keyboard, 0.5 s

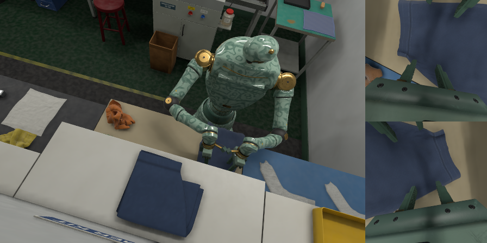R 256 1111 328, 10 91 -41, -30 -37 -88, 49. L 385 1116 296, -27 91 -31, 16 36 92, 48. Base. Camera 1198, 9 89 46, 99 -10 0

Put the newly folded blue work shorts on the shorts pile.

B 23 -13 -0.3
